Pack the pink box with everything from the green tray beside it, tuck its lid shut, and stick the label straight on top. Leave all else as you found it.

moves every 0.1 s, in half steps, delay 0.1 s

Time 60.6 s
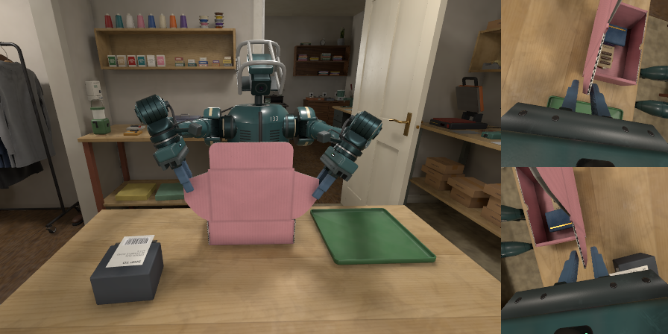C520 R458573408535594501504500400020e425548477 L540578411447585496496502600018e590558481

hold
hold
hold
hold
R500500500500502500500 L500500500500498500500
R500500504500510500500 L500500504500488500500
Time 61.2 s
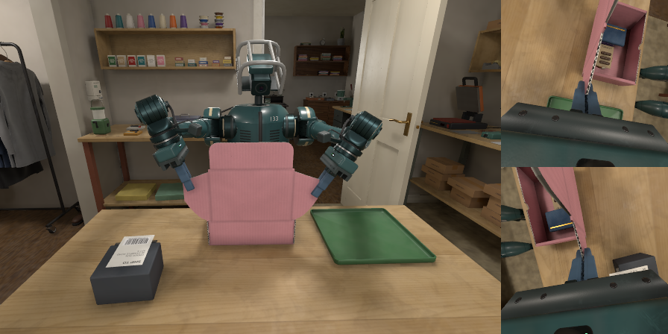C520 R458574408535594501504500400002e425548476 L540578411447585496496502600002e590558481

R499500510498520500500 L499500508500478500500
R500500514498530500500 L498500514498470500500
R502500516500536500500 L498500516498466500500
R504500516500538500500 L496502519498464500500
R502500518498538500500 L494502517498462500500e535520520
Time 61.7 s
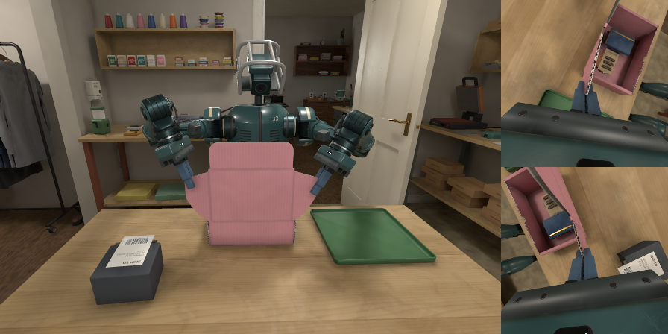C520 R459574411534594491480498402002e416552480 L539579414449584483472503596002e599562484

R504500518498538500500 L494502517498462500500e528516517
R504502518498540500500 L494502517498462500500e524512515
R506502515498540498500 L492502517496462500500
R506502517498538498500 L492504517496462500500
R506502517498538498500 L490504515496462500500
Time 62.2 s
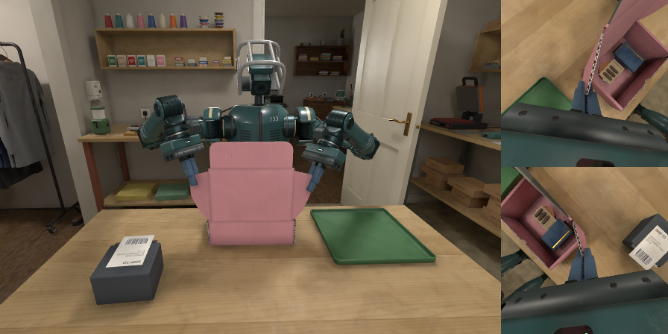C520 R460574416529593476447495416002e407555485 L537579419457582463440505580002e607566489

R508504517496538498500 L490504515496462500500
R508504515496538496500 L490504515494462501500
R508504515496538496500 L487506514494462503500
R508506515495540494500 L487506514492462503500
R510506517493540495500 L487506514492462503500
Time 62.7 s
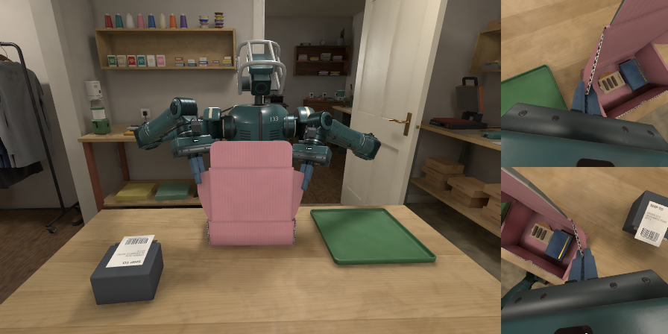C520 R463575421520590460419493442002e401556489 L533580424472578444415507552002e608567490

R510506515493538495500 L487508512490462503500
R510508515493538493500 L485508512490462503500
R508508515491538493500 L485508510491462505500
R508510515491538491500 L485510510489462505500
R510510513491536491500 L487510510489464505500
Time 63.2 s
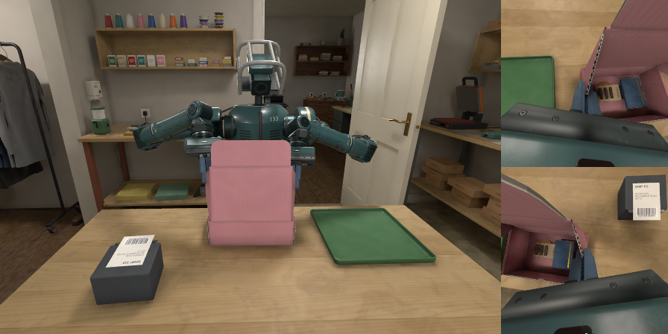C520 R466576425511584448405494471002e400557489 L529582427487571431403505523002e604569488

R510510513491536489500 L487512510487464508500
R508514515486534487500 L487514510485466508500
R506516517483532488500 L489516509481468506500e474494487
R502522520475522491500 L495520511474478505500e491476493
R497528523471512493500 L501526512468488500500e508476499
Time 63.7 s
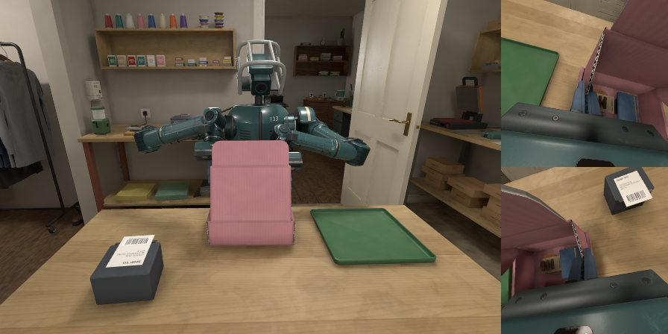C520 R469579429501574432400501499002e401560489 L524585431503558419400498495002e596571484

R495530523469504495500 L503528512468494498500e504480500
R494528519472502497500 L503526510470494497500e497464494
R496528517475502497500 L503522506472496499500e481418488
R496524515479502496500 L502518504476496499500e460386484
R497518510485502496500 L504512502484496498500e456406489
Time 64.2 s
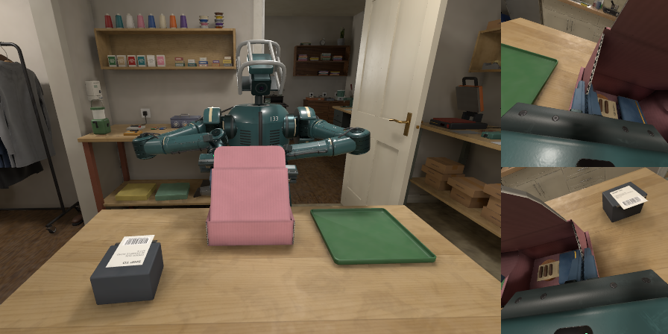C520 R469586434501551414400503501002e396567494 L524592434503532405400496495002e596559483

R496510504 Le471456495
hold
L507502495500496500500
hold
hold
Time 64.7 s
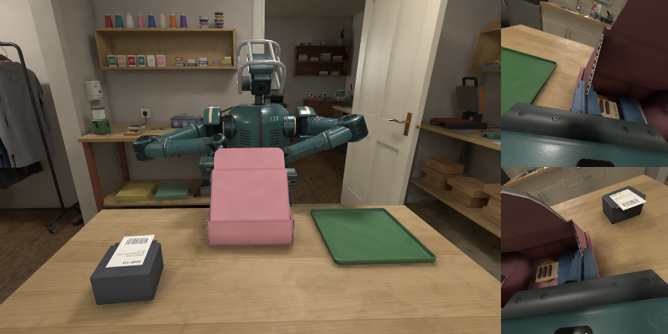C520 R469587435501546411400503501002e395570496 L524593434503528404400496495002e590547482

R498504500504500498518
hold
hold
hold
hold
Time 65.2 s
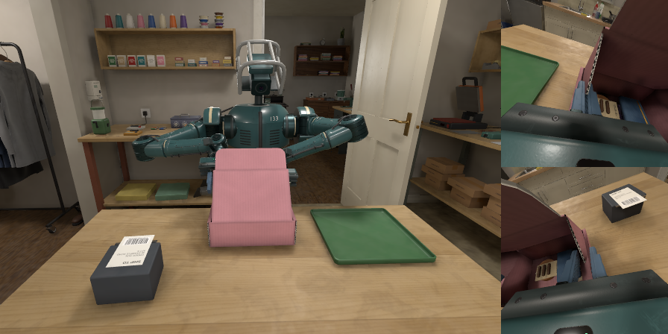C520 R469588435501547412400504501020e395570496 L525593434505528404400496493002e590547482

hold
R495492513500500500527
R488478536500498502500
R484468540503492508500
R485468524506484517500
R485468506509476523500
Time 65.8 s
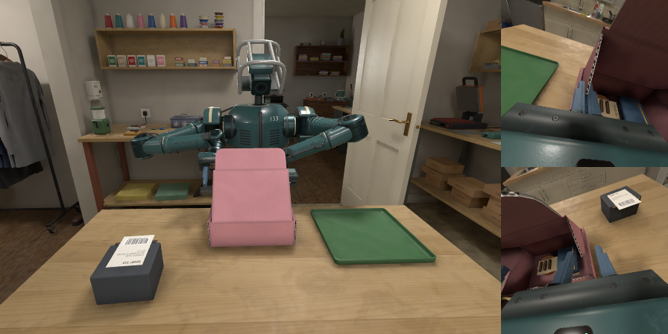C520 R467584441502548412400502498043e392567499 L525593434505528404400496493002e590547482

R484470498511474523500
R483470494511474523500
R483472494511474525500
R483472494509474525500
R485472496509474523500
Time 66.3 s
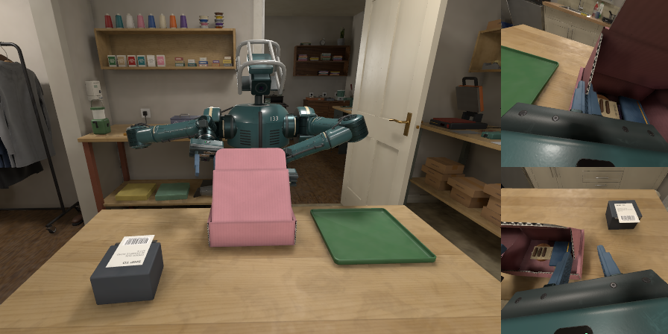C520 R462576440510558419405481475047e386559505 L525593434505528404400496493002e590547482

R483472496509474523500
R483472496511474525500
R481472494511474525500
R483470494509474525500
R483472496509474525500
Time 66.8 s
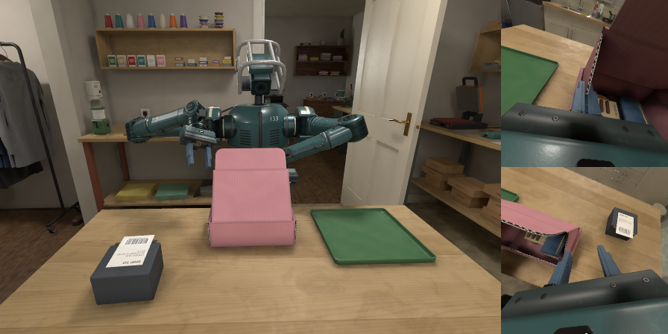C520 R458568439515568428421465450047e385554508 L525593434505528404400496493002e590547482

R489474495511474525500
R501476494511474525500
R515478492509474523500
R529482491509474523500
R543486489509474525500
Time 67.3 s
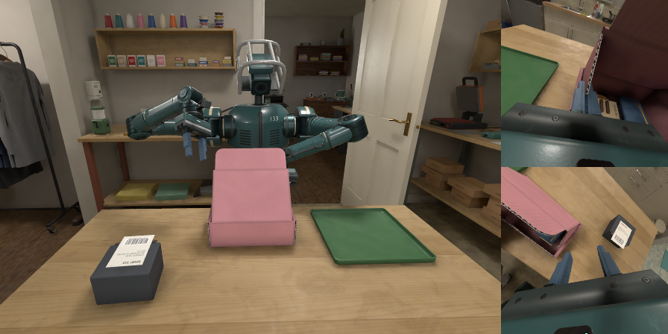C520 R457561438515577438445455430047e388550503 L525593434505528404400496493002e590547482

R553488488509474525500e555466449
R555490488511474525500
R555488488511474525500
R561488487509474523500
R569492488508474521500
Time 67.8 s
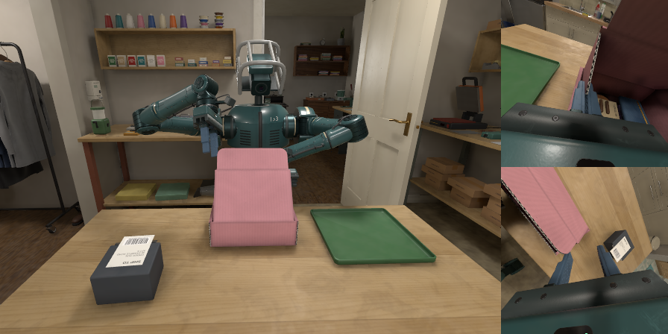C520 R469557434508586450476453415047e403541490 L526593434507528404401495491002e591548482

R575496485510472521500
R591506486508476515500
R610522490503486506500
R603534502500494500500
R559530521
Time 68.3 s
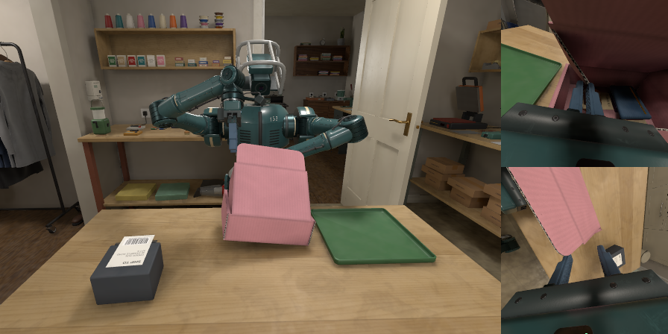C520 R489556432501591458504458409047e424534480 L525593434507527404401495491000e590548481

R523520526
R505510511
hold
hold
R500500500500500500500 L504488522504502500530e501466506
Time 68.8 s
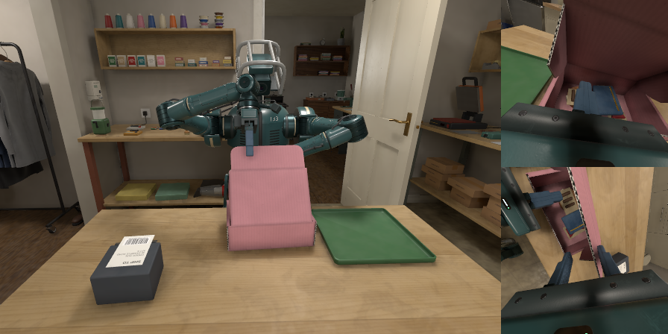C520 R497560436501591458503458409047e428535478 L525593434505527404400496493000e590547482

L513474543510502497500e512444515
L531466541515504494500e535450528
L547470527517504494500e563460539
L553474508517504494500
L549484492515502494500
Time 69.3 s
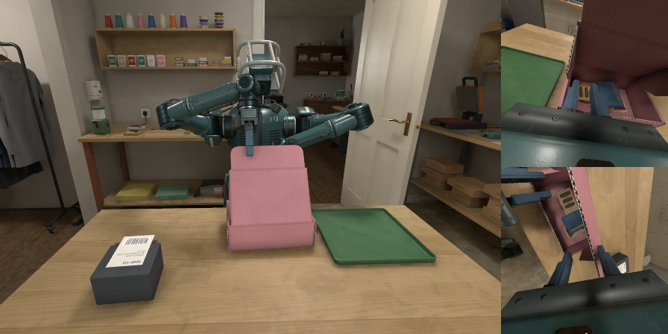C520 R497560436501591458503458409047e428535478 L531587442504537407400500496025e598537487

L533500472510502497500
L515516456
L505522455
L502520462e491510491
L501510478
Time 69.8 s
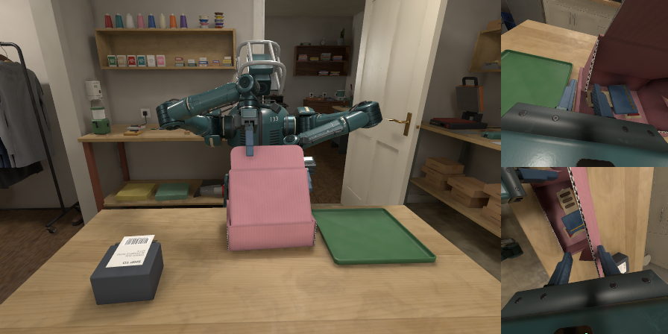C520 R497560436501591458503458409047e428535478 L538588434503543410400503498030e606537492

hold
hold
L500500500500500500470
L500500500
hold
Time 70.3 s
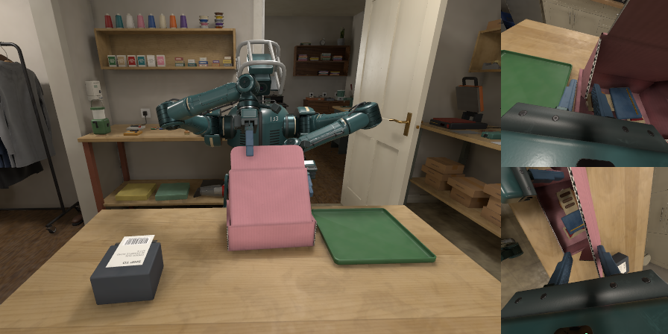C520 R497560436501591458503458409047e428535478 L538589431503543410400503498025e606537492

hold
hold
hold
hold
hold
R503474506 L498504502494498501500
